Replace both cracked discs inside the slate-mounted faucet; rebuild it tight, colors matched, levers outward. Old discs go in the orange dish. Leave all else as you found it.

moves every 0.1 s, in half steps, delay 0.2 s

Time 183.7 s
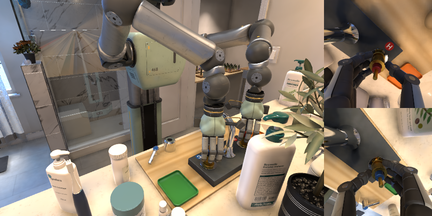C525 R541595368498600492473492404031t500479644i523516645m500527647r477518645e478485379 L586594394496600493551508586031t500523644i523481646m500475646r477482646e613499465

R498498496500610500500t500516494i500497499r500498500 L498498496499610502500t500481492i500505498m500520494
R498498496500608500500t500514495m500483496r500499500 L495498497500608500500t500484494i500502500m500516496r500503500e471478474
R495498497500608500500t500513496i500499500m500485496r500502501 L494498498500608500500t500487495i500501500m500515496r500501500
R494498498500608500500t500511496m500487497 L494498498500608500500t500489496i500499500m500514497r500500501e463474472
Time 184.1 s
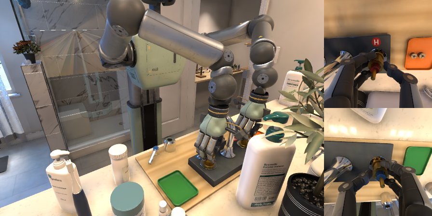C525 R542595368492600496412492454030t500480644i523514645m500527647r477512644e480492376 L587594394492600497597509521029t500519644i523487644m500473647r477489644e610494462

R494498498500608500500t500511497i500500501m500487497r500503501e497516493 L494498498500608500500t500490497i500499500m500513497r500499500e464484470
R493498500500608500500t500510497i500501500 L493498500500610500500t500492497i500498500m500512497
R493498500500608500500t500509497m500488497e489510491 L493498503500608500500t500493498i500499501e476502475
R493500500501610498500t500509497i500502500m500489497r500502500e485508490 L493498503500608500500i500499501m500514497r500499501e482510477
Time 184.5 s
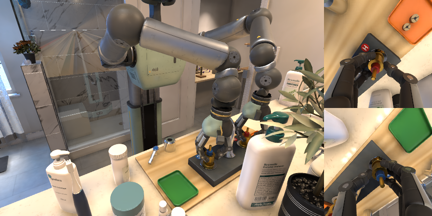C525 R542595367492600503406492533031t500478645i523514645m500527647r477514645e478496374 L586594393493600504582508444029t500520644i523486644m500473647r477488645e603489458

R492500502500608500500m500490497 L495498504500608500500e481504478
R492498502502608501500t500509497e481512488 L495498504500610500500m500513497e481502481
R492500505502608501500i500499500m500490498 L495500504500610500500t500493498i500499500m500510498e484500485
R492500505500608500500t500511496r500499500e474520486 L497500505500608500500t500494498r500499500e488500490
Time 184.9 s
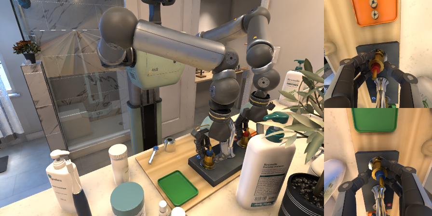C525 R542595366497600507460492591031t500478645i523515645m500526647r477516645e474498372 L585594393498600508515508402030t500521645i523484645m500474647r477487645e600489454

R494498506500608500500t500512496m500489497e475508491 L498498506500608500500m500509498e493502493
R494500506500608500500i500499500e478508493 L498500506500608500500t500495498i500499500m500510497e494500494
R495498508500606500500t500511496e479518489 L500500504500606500500t500494498e498498499
R496498510503608499500t500510497m500488497e480518490 L500498504500610500500t500493498m500510497e502496504
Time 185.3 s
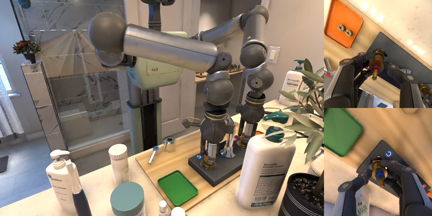C525 R541595366503600507539492592031t500478645i523515645m500527647r477516645e468500369 L585594393505600507439508421030t500522645i523484645m500474647r477486645e598488454

R497500508503608499500e488504497 L501498506502608501500t500491497i500501499m500511497r500501499e507500507
R499498509500608500500e494502498 L501500506501610503500t500489497i500502499
R501498510500608500500e500502500 L502500504499610502500e504488512
R502498508501602498500t500508497r500501500e506498502 L502498504500602500500m500512497r500501500
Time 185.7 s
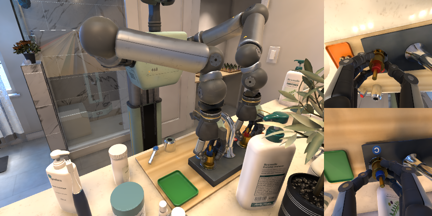C525 R540595366508600503594492534031t500479645i523515645m500527647r477516645e464502368 L584594394508600502401508491030t500522644i523484645m500475647r477487645e600487456

R501498506500564500500 L503498502500562500500
L503500502499520502500
hold
R502498504 L502498501500500500500
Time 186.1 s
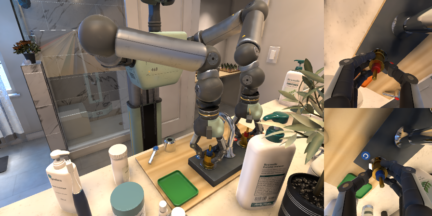C525 R540595367508600498597492477031t500479645i523515645m500527647r477516645e465502368 L584594394508600497412508547030t500522645i523485645m500475647r477487645e600484458

hold
Rt500507498m500491498 Lt500493498m500508498
Rt500502499m500497499 L502500501498498499500t500498499m500503499
Rt500499500i500501500m500501500 Lt500501500m500499500
